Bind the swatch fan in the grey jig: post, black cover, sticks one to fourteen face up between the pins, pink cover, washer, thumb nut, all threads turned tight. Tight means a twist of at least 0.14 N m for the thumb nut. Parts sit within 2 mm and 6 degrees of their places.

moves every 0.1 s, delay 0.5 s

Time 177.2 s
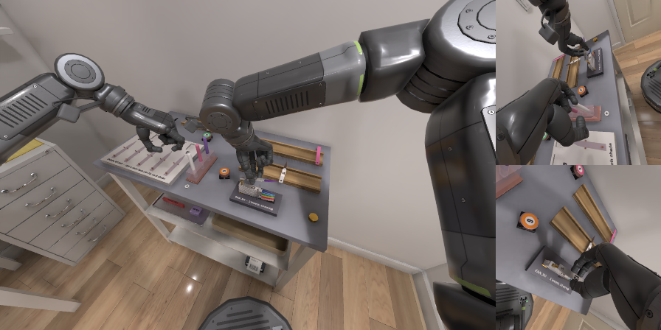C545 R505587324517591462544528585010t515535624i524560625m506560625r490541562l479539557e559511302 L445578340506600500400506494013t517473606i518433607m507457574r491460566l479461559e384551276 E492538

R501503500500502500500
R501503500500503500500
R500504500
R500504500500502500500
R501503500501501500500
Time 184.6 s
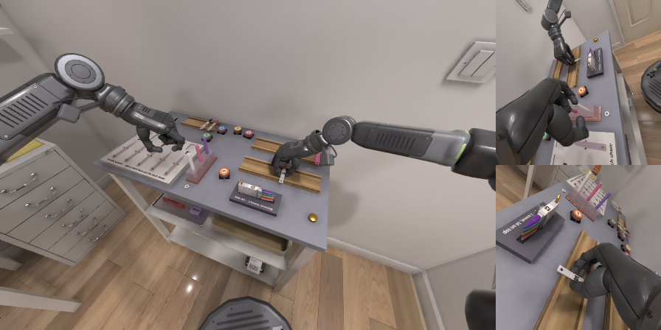C545 R532607346497600501407497536010t515534625i524559625m506560625r490540565l479539559e613543288 L445578340505600500400506494013t517473606i518433607m507457574r491460566l479461559e384551276 E492538

R496483497501505499500
R493485493501511497500e498482498 Le501501501
R488482489501519495500e494472498
R484476486502526493500e487462500 Le500498500
R481473484502531491500
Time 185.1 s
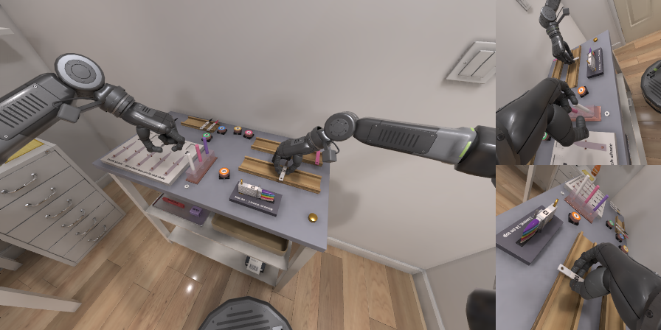C545 R532602346497600501407497536010t515535624i524560625m506559625r490541563l479539557e614542287 L445578340505600500400505494013t517473606i518433607m507457574r491460566l479461559e384551276 E492538

R480472484501533491500
R480477484500533491500t499503500r500500499l500501499
R480483485499533491500
R481491485498533491500e451466515
R481496485497533492500e447469514
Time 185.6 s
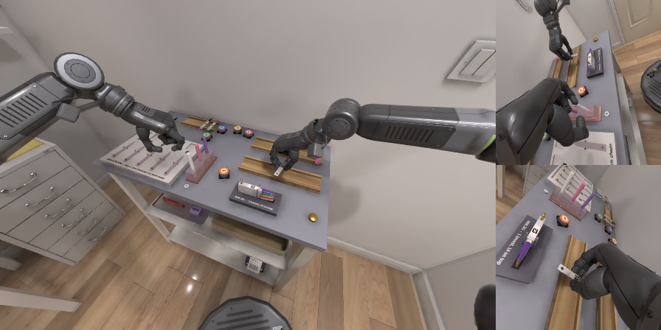C545 R528594342505600503419502559010t515535624i524560625m506559625r490541563l479539557e612533286 L445577339505600500400505494013t517473606i518433607m507457574r491460566l479461559e384551276 E492538

R482500485496532492500e445475513
R481500485495532493500e445482512
R482500485494532493500e447487511
R482500486494532494500e450492509
R483500486493531494500
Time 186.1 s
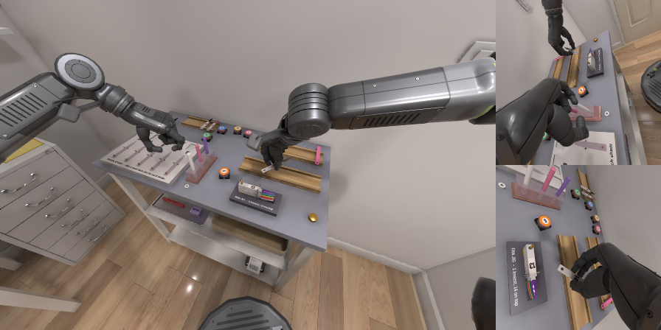C545 R520586335520598495462512592011t514534625i524560625m506559625r490541562l478540557e595515292 L445578340506600500400506494013t517473606i518433607m507457574r491460566l479461559e384550276 E492538

R485501486493529495500
R488500489494524497500
R492500492496517498500
R497499496497509499500e493507506
hold
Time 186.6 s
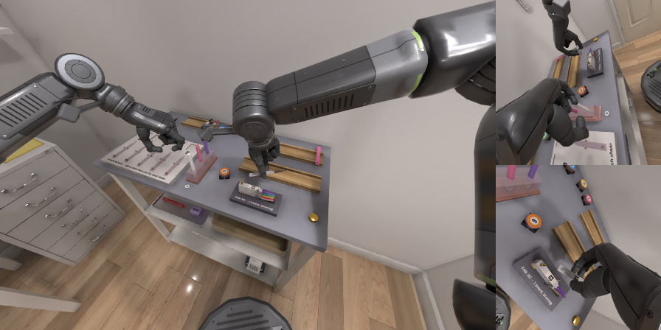C545 R511586328523594475514522597011t514534625i524560625m506559625r490541562l478540556e571506297 L445578340506600500400506494013t517473606i518433607m507457574r491460566l479461559e384550276 E492538

R501499499
hold
hold
hold
hold
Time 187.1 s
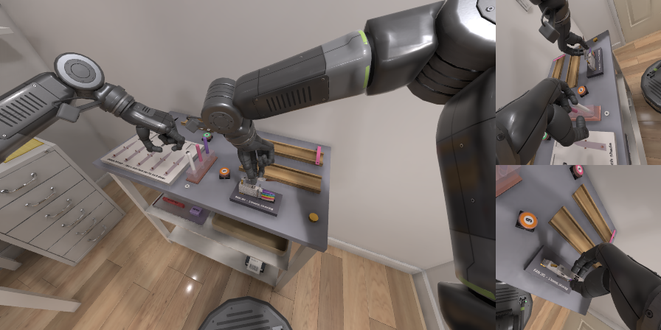C545 R506587324517591462543528586011t514534625i524560625m506559625r490541562l478540556e559507300 L445578340506600500400506494013t517473606i518433607m507457574r491460566l479461559e384551276 E492538

R503499500
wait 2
R501499499
hold
Rt501504499m500499500
R499500499501501501500
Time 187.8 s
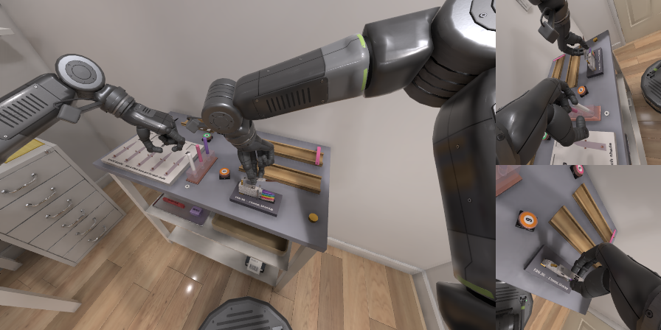C545 R506587324517591461543528586011t514534625i524560625m506559625r490541562l478540556e559508301 L445578340506600500400506494013t517473606i518433607m507457574r491460566l479461559e384551276 E492538

R495501499501502501500
R493502500501502501500
R495502500
R498503500
R500504499e500507504
R501504499e502510506
R501503500500501500500e503510506
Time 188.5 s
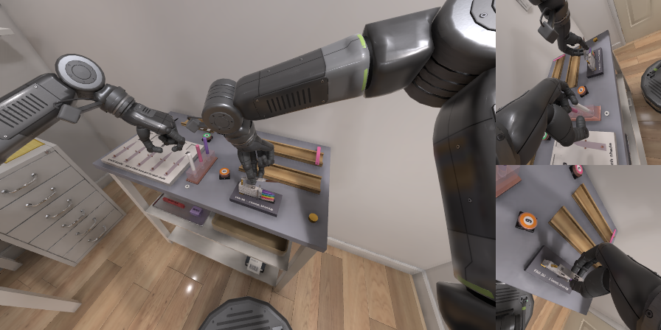C545 R506587324516591462544528585011t515535625i524560625m506560626r490541562l478540556e559508301 L445578340506600500400506494013t517473606i518433607m507457574r491460566l479461559e384551276 E492538

R501502500500502500500e502508505
R501503500500503500500
R500504500
R500504500500502500500
R501504499501501501500
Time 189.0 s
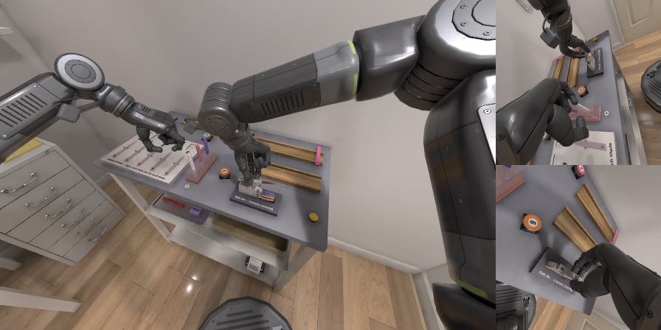C545 R504589324516591462545528585011t515535625i524560625m506560626r490541562l478540556e558510302 L445578339506600500400506494013t517473606i518433607m507457574r491460566l479461559e384550276 E492538

R501502499502500501500
R502501498506498503500
R503501497511497506500
R505502496514497510500
R505504495515497512500
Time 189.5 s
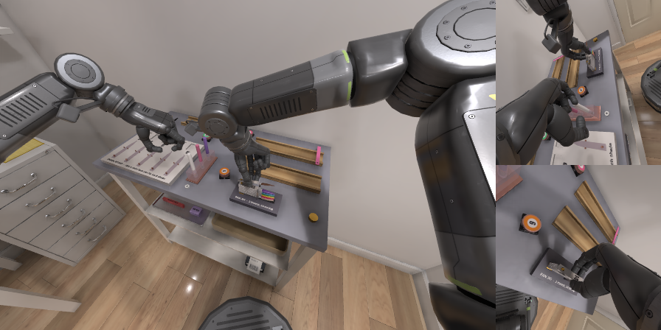C545 R503591325514591461548528583011t515535625i524560625m506560626r490541562l478540556e557513304 L445577339506600500400506494013t517473606i518433607m507457574r491460566l479461559e384550276 E492538

R505504496512497511500
R503504497509497509500
R502503498506497506500
R501502499504497503500
R501501499504497501500
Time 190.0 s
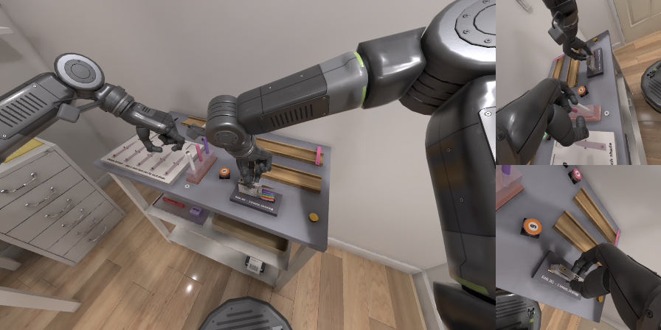C545 R504592325509596473544521588011t515535625i524560625m506560626r490541562l478540556e562511302 L445578339506600500400506494013t517473606i518433607m507457574r491460566l479461559e384550276 E492538

R501501498507497499500
R501501497510498497500
R500501497512500496500t500504499i500499500m500497499e481492498
R500500498510501497500
R500500498
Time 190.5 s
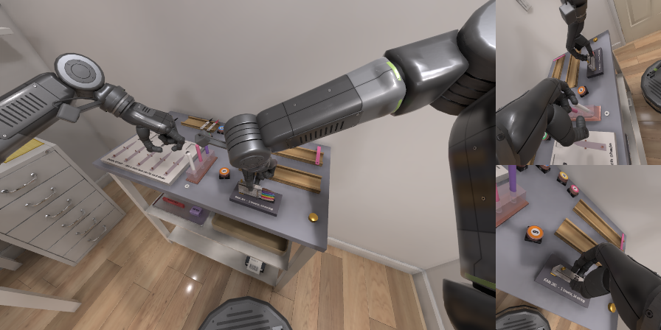C545 R504595324497599487537513592010t515535625i524560625m506560626r490541562l478540556e569511301 L445578340506600500400506494013t517473606i518433607m507457574r491460566l479461559e384550276 E492538

hold
hold
hold
hold
hold
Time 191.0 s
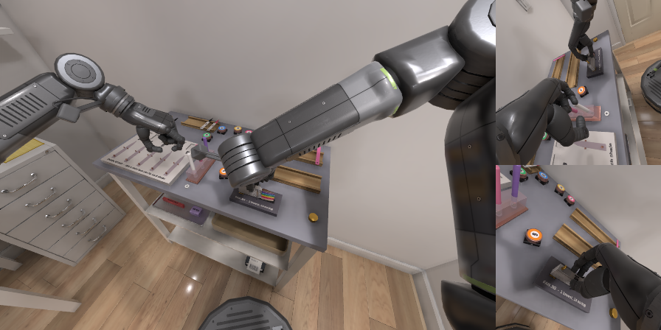C545 R504595324501600502535498594010t515535625i524560625m506560626r490541562l478540556e564509300 L445578340506600500400506494013t517473606i518433607m507457574r491460566l479461559e384550276 E492538

Rt500502500i500499500m500499500
Rt500499500i500499500m500499500
Ri500501500m500501500
Rt500498500i500502500m500502500
Rt500498500i500503500m500503500
Rt500497500i500503500m500503500
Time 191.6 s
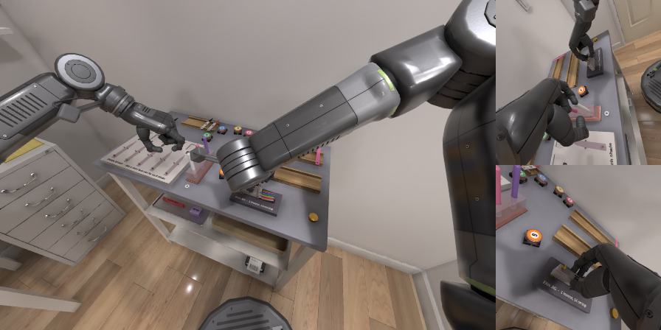C545 R504596324502600503535497593010t515535625i524560625m506560626r490541562l478540556e563508300 L445578340506600500400506494013t517473606i518433607m507457574r491460566l479461559e384550276 E492538

Ri500501500r500500502l500500501
Rl500500502
Rm500500499r500500502
Rt501500499r500500502
R503496500500499500500l501500501
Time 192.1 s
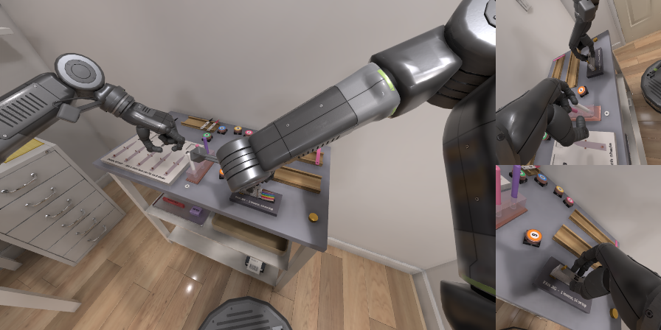C545 R504596324502600503536497593016t514532625i524563626m506562626r490541562l478540556e563508300 L445578340506600500400506494013t517473606i518433607m507457574r491460566l479461559e384550276 E492538

R506490503500497500500r500499501
R515485509501491500500l500499501
R527482517501483500500
R539484524500475500500e569505481
R545489529500470500500e580517477
R548496531500468501500e583536476
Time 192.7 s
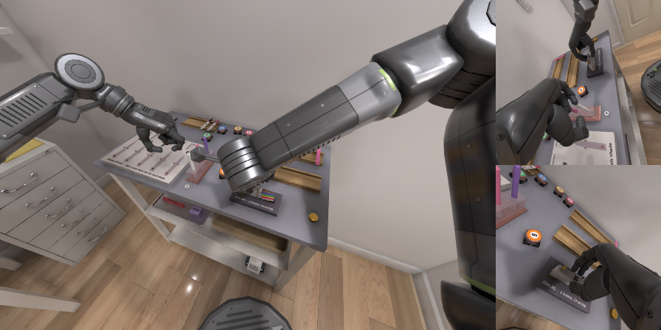C545 R505595324502600503535497594018t515531624i524563626m506563625r490541566l479540559e563508300 L445578340506600500400506494013t517473606i518433607m507457574r491460566l479461559e384550276 E492538

R548504531500467501500e580551475
R548508531500467500500e567553474
R547511531500468500500
R545511529501469500500
R543510528501471500500
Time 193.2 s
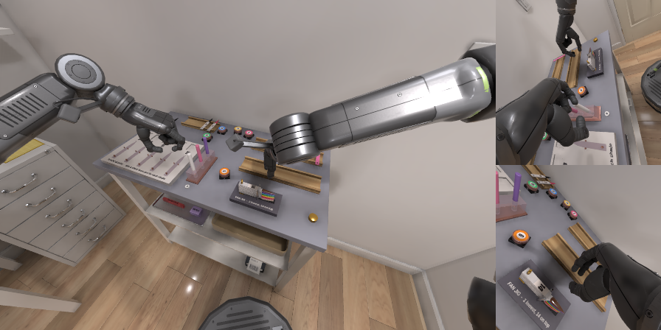C545 R521589336500600503496497600018t515530624i524563626m506563625r490540566l478539560e595513291 L445578340506600500400506494013t517473606i518433607m507457574r491460566l479461559e384551276 E492538

R541509527501472500500e517530490
R540509527501472500500e511533498
R540510527501471500500e504536504
R542510528501470500500e497529511
R542510528500470500500
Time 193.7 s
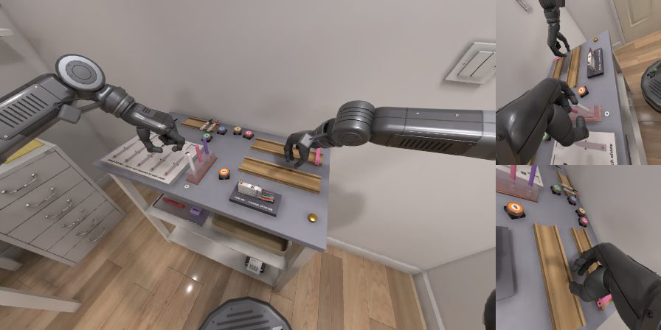C545 R541594349498600502452497588018t515530624i524563626m506563625r490540566l478539560e615531281 L445578340506600500400506494013t517473606i518433607m507457574r491460566l479461559e384551276 E492538

R536508525501473500500
R527507518501480500500
R515503510501488500500
hold
hold
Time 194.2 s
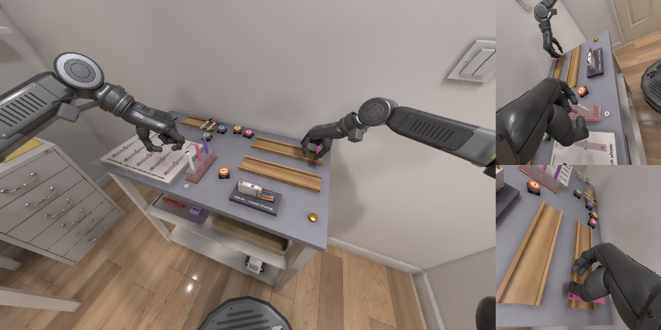C545 R561598361497600501418497558018t515530624i524563626m506563625r490540566l478539560e620545280 L445577339505600500400505494013t517473606i518433607m507457574r491460566l479461559e384550276 E492538

hold
hold
hold
R499498499
R498498499
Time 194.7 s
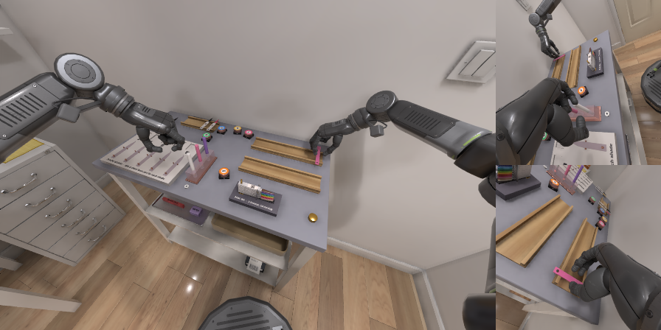C545 R571601368496600501407496536018t515530624i524563626m506563625r490540566l478539560e615550287 L445577339505600500400505494013t517473606i518433607m507457574r491460566l479461559e383550276 E492538

hold
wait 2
R499504499
R499509499
R499512498
R499510499
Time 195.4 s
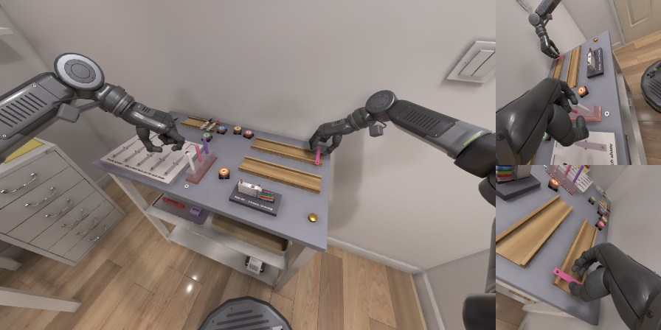C545 R570601368496600501407496537018t515530624i524563626m506563625r490540566l478539560e615549287 L445577339505600500400505494013t517473606i518433607m507457574r491460566l479461559e384550276 E492538

R500507499
R500504499t500502500i500496500m500498500
Rt500504500i500494500m500495500
Ri500494499
Rt500503500i500494499m500495500
R499499499t500499500i500499500m500498500
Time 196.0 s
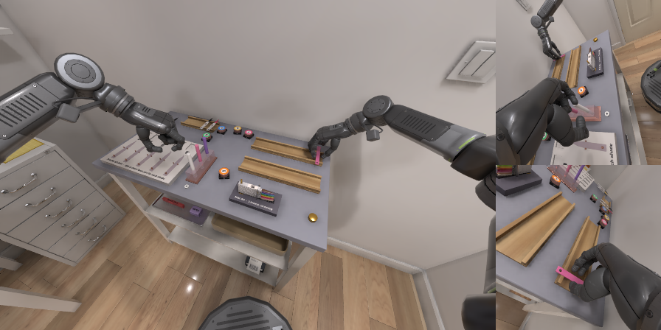C545 R570606368496600501407496537018t515530624i524563626m506563625r490540566l478539560e615551287 L445577339505600500400505494013t517473606i518433607m507457574r491460566l479461559e384550276 E492538

Rt500503499m500499499r500500499l501500499
R499498499i499499499m500500499r500500498l501500498
R500494499t500505499i499498499m500499499
R500489499r500501498l500501498
R500484499t501503500i500498500
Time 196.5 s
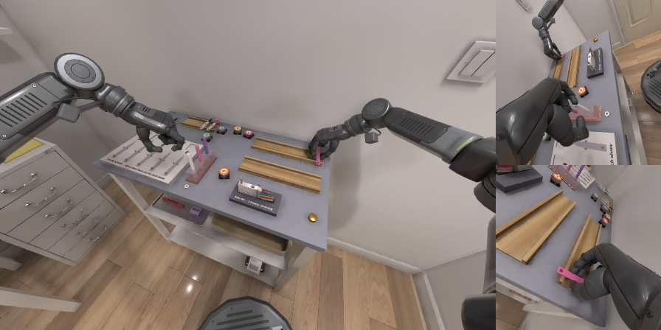C545 R570606368496600501407496537011t515532624i524557625m506559625r490540566l478539560e615552287 L445577339505600500400505494013t517473606i518433607m507457574r491460566l479461559e384550276 E492538

R498480498501501499500
R492477494501505498500e504487494
R485474489501510497500e508483488
R474467481501518495500e511477483
R465462474502526493500
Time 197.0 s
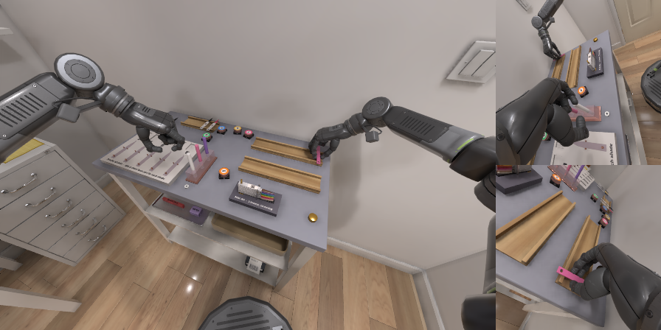C545 R570605368496600501407496537010t515533624i524558625m506559625r490540564l479539557e615551287 L445577339505600500400505494013t517473606i518433607m507457574r491460566l479461559e384550276 E492538

R457468470501530492500
R454480469501532491500
R453493469499533491500
R453497469499534491500e473470520
R454499469498534492500e463468526
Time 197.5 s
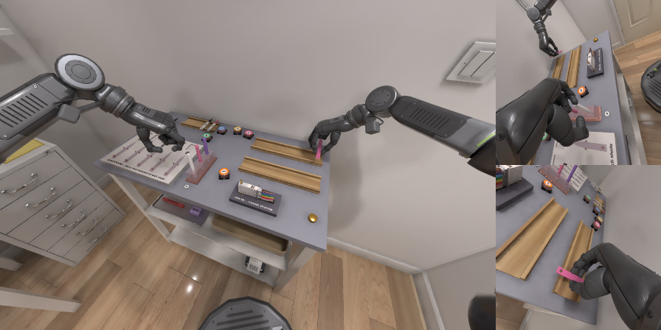C545 R565595365501600502412499548011t515533625i524557626m506559625r490541563l479540557e617545283 L445578340505600500400505494013t517473606i518433607m507457574r491460566l479461559e383551276 E492538

R455499470498533492500e452466530
R455500470496533492500e442468532
R455499470496533492500e437470530
R455500470494533493500e432476527
R456500470494532494500e432483523
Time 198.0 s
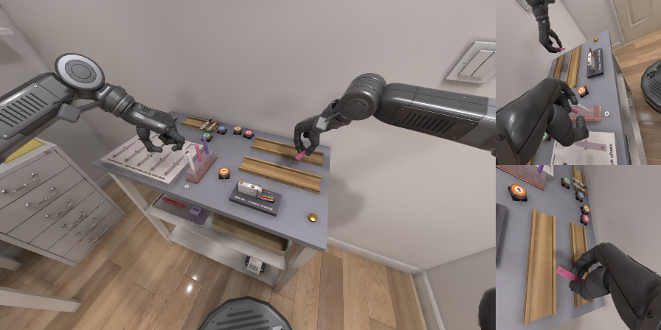C545 R545586351516599498447510584011t515533625i524557626m506559625r490541563l479540557e614532284 L445578340505600500400505494013t517473606i518433607m507457574r491460566l479461559e384551276 E492538

R457500471493532495500e434488518
R460500472493530496500e440493513
R468499477494524497500
R478500483495517498500
R489499491497509499500
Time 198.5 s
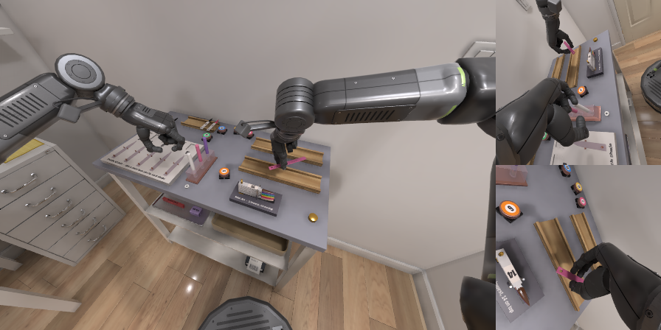C545 R525586337524595482498519598011t515533625i524557626m506559625r490541563l479540557e588518298 L445578340505600500400505494013t517473606i518433607m507457574r491460566l479461559e384550276 E492538

hold
hold
hold
hold
hold
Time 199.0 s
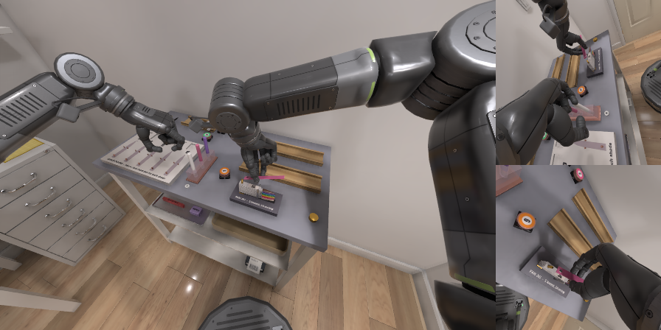C545 R507586325518591463540527587011t515533625i524557626m506559625r490541563l479540557e564514304 L445577339506600500400506494013t517473606i518433607m507457574r491460566l479461559e384550276 E492538

hold
R503500500
hold
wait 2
R498500500501505500500
R495500501502510499500
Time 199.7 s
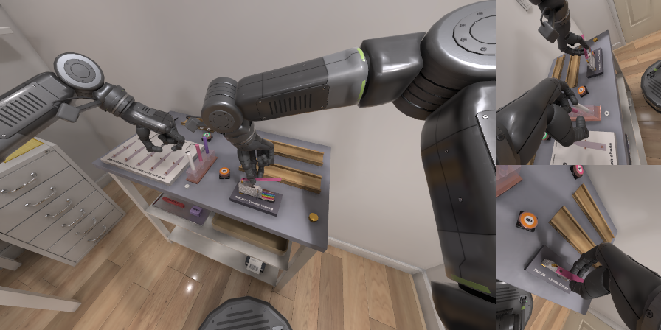C545 R506586324517591462543528586011t515533625i524557626m506559625r490541563l479540557e562514304 L445577339506600500400506494013t517473606i518433607m507457574r491460566l479461559e384550276 E492538

R495502501502509499500
R497502500
R500503500
R501503499
R501504499
R500504499500501500500
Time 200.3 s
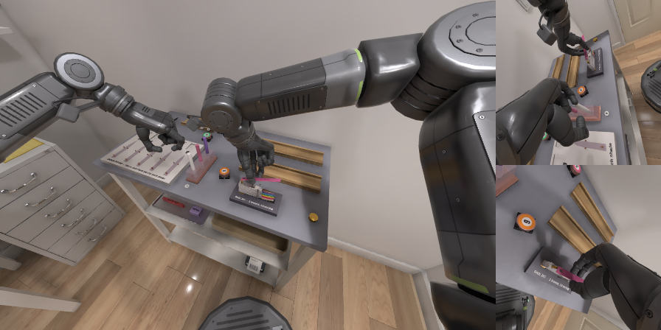C545 R505587325515591462548527583011t515533625i524557626m506559625r490541563l479540557e561515304 L445577339506600500400506494013t517473606i518433607m507457574r491460566l479461559e384550276 E492538

R500503500500502500500
R500503501500503500500
R501503500
R501504499
R501503499502500501500
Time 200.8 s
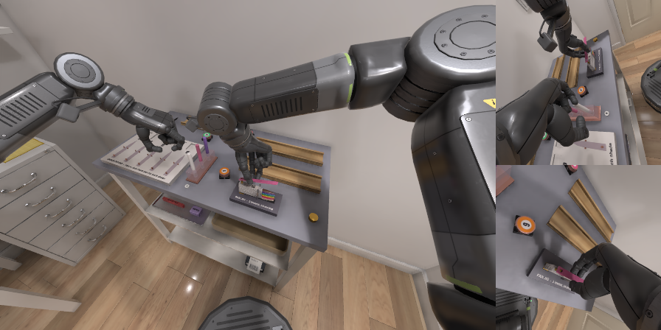C545 R504589325514591462551526582011t515533625i524557626m506559625r490541563l479540557e559516305 L445577339506600500400506494013t517473606i518433607m507457574r491460566l479461559e384550276 E492538

R501502499504500502500
R503501498509498505500
R504502496513497508500
R505503495515497511500
R505504495513497512500e521494494
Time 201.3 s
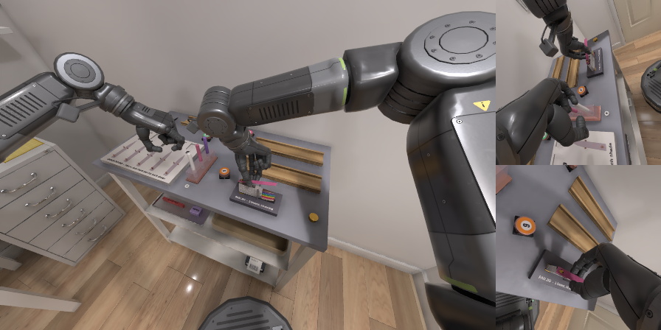C545 R504591325513591461554526580011t515533625i524557626m506559625r490541563l479540557e558517306 L445577339506600500400506494013t517473606i518433607m507457574r491460566l479461559e384550276 E492538

R504503497510497510500e518496495
R503503498508497507500
R501502498508498503500
R500501497510498499500
R500500496512498497500
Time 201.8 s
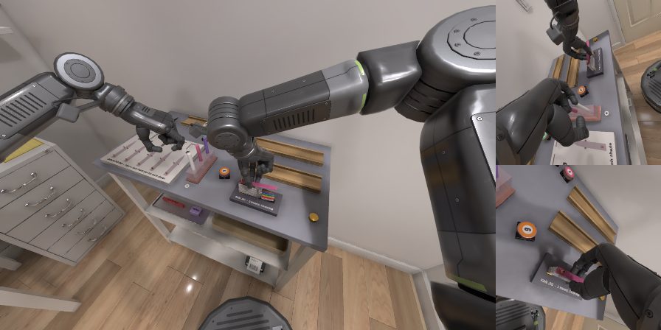C545 R505592325506597476549518585011t515532625i524557626m506559625r490541563l479540557e564515304 L445577339506600500400506494013t517473606i518433607m507457574r491460566l479461559e384550276 E492538

R500500496513498497500
R501500498509499498500
hold
hold
R501499499
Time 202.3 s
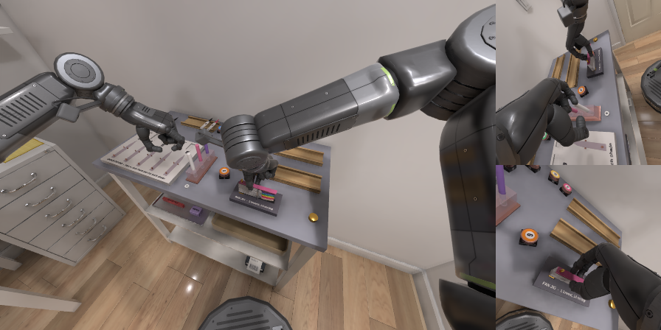C545 R505594325497600491544509589011t515532625i524557626m506559625r490541563l479540557e568513303 L445577339506600500400506494013t517473606i518433607m507457574r491460566l479461559e384550276 E492538

hold
hold
hold
hold
hold
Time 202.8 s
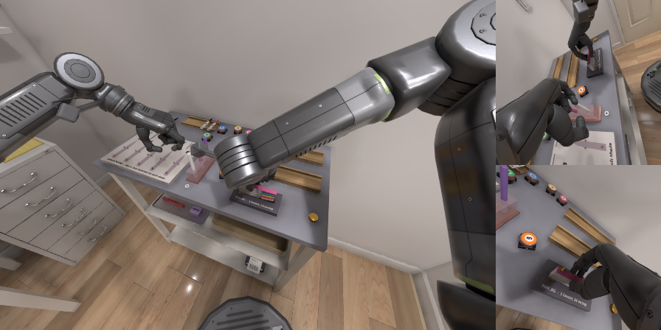C545 R505595324501600504543496590011t515533625i524557626m506559625r490541563l479540557e564512302 L445577339506600500400506494013t517473606i518433607m507457574r491460566l479461559e384550276 E492538

Rt500502499i500499499m500499500
Rt500501500i500500501m500499500
Rt500499500i500501500m500501500
Rt500498500i500502500m500502500
Rt500497500i500503500m500503500
Ri500503500
Rt500499500i500504500m500502500r500500501l500500501
Rt500501500r500500502l500500502
R501496499i500501500 L501499499500497500500
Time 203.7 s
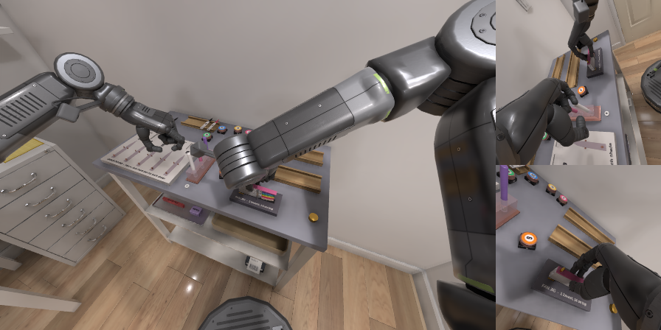C545 R505595324501600503543497590012t515532625i524558626m506559625r490541563l479540557e564512302 L445577339506600500400506494013t517473606i518433607m507457574r491460566l479461559e384550276 E492538

R502491499500499500500r500500502 L502500499500493500500
R508484500500496500500r500499501l500499501 L502501498500485500500
R518479501500490500500 L503502497500476500500
R531479503500482500500e555494482 L504502496500470501500
R544483505500475500500e574503475 L505502496501467500500
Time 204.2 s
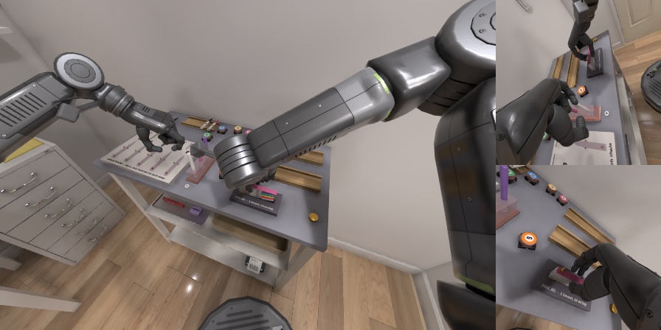C545 R505595324501600503543497590018t515530625i524563626m506562625r490541564l478540558e564512302 L445577339506600500400506494013t517473606i518433607m507457574r491460566l479461559e384550276 E492538

R552487507500471500500e586515467 L506503496501467500500
R554490508500469500500e590526459 L505504496500466500500
R553490508500468500500 L505504496500466500500
R553490508500468500500 L503503496500466500500
R553490508500468500500 L504503496500466500500
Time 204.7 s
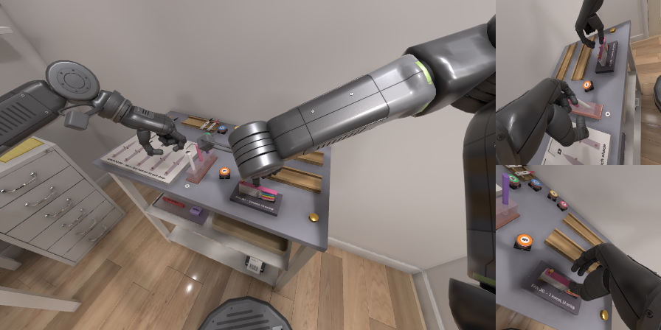C545 R511588325501600503532497595017t515530625i524563626m506563625r490540566l478539559e576509298 L446579339505600501406505466013t517473606i518433607m507457574r491460566l479461559e380550270 E492538

R554491508500468500500e552554449 L503503496500465500500
R554491508501468500500 L504503497500466500500
R554491508501468500500 L503504497500466500500e509491512
R553490508501468500500 L504504497500466500500e512490516
R552490508501468499500 L503504496500465500500e517489520
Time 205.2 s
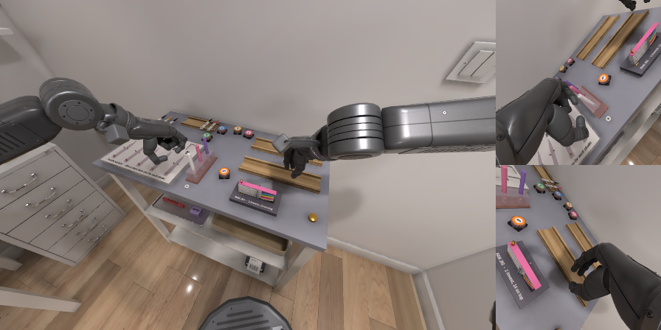C545 R537583329499600503478497597017t515530625i524563626m506563625r490540566l478539559e620527273 L447581338503600504441505419013t517473606i518433607m507457574r491460566l479461559e375546264 E492538

R551490507501468499500 L503505496500465500500e520491523
R549490507500469499500 L503505497500466500500e523494525
R543491506500472499500 L503508497500466500500e525495526
R532493505500479499500 L503511497500466500500e526499526
R519495502501487500500 L502519496500466500500e528503526
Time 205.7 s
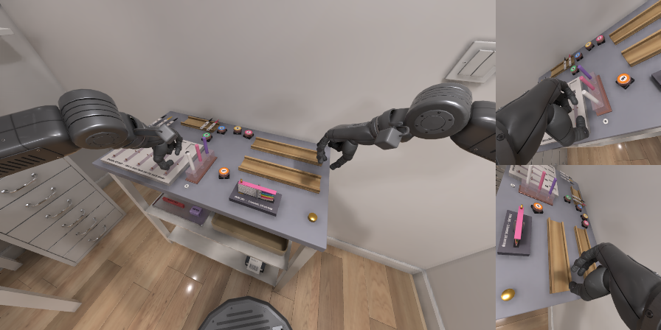C545 R559579332497600502437496577017t515530625i524563626m506563625r490540566l478539559e631543258 L449583337500600505487505401013t517473606i518433607m507457574r491460566l479461559e378542268 E492538

L502528496500466500500e531504526
R501498499500498499500 L502537496500468500500e530500523
L502542497500473500500e529499520
L501538498500481500500e522504515
R499499499500500500500 L500529498500490500500e512509509
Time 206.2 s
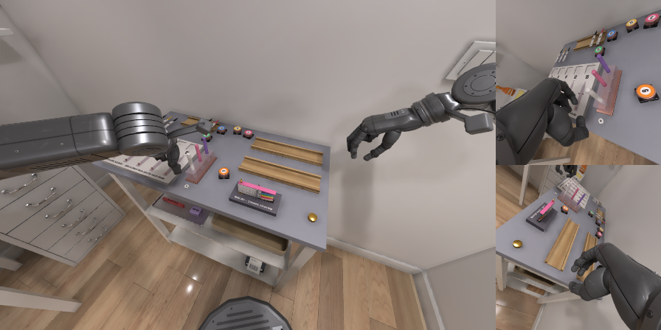C545 R581575336496600501409496542017t515530625i524563626m506563625r490540566l478539559e631544257 L450587335498600505542505409013t517473606i518433607m507457574r491460566l479461559e388540279 E492538

L500517498
L499507499
hold
hold
hold
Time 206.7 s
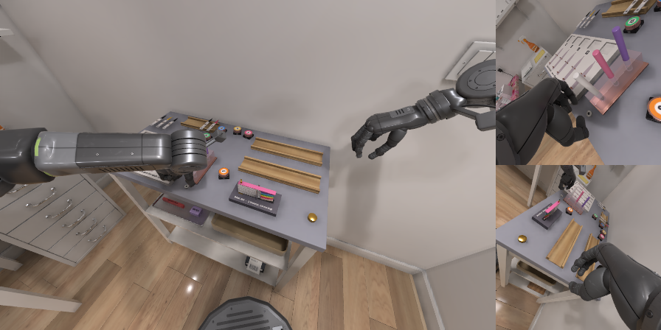C545 R583575336497600501407497537017t515530625i524563626m506563625r490540566l478539559e631544258 L451604334496600503578505438013t517473606i518433607m507457574r491460566l479461559e401541289 E492538

hold
hold
R498498499
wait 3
L496504500
L494510502
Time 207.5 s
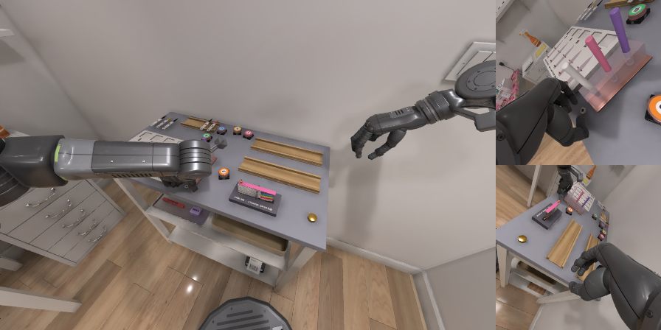C545 R583575336496600501407496537017t515530625i524563626m506563625r490540566l478539559e631544258 L451608334495600503580505440013t517473606i518433607m507457574r491460566l479461559e402544290 E492538

L494515502
L496513500
L499509498
Lt500497500i500502500
L500500499t500495500i500505500
hold
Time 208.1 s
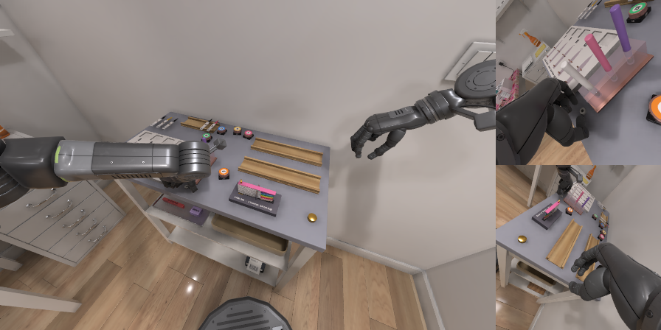C545 R583575336496600501407496537017t515530625i524563626m506563625r490540566l478539559e630544258 L450611335495600503580505440013t517473606i518433607m507457574r491460566l479461559e401546290 E492538

Li500505500
Li500505500
Lt500499500i500505500
Lt500498500i500505500
Lt500497500i500505500
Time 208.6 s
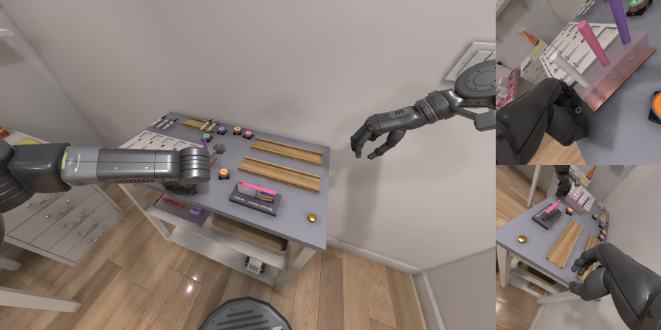C545 R583575336496600501407496537017t515530625i524563626m506563625r490540566l478539559e630544258 L450614335496600503580505440009t517470606i518435608m507457574r491460566l479461559e401547290 E492538

Lt501500500i500501499
L499500499t501498499i501502498m500500497r500500497l500500498
L499499499
L499496499t500497499i500503499m500500497r500500497l501500497
L499492499m500500497r500500497
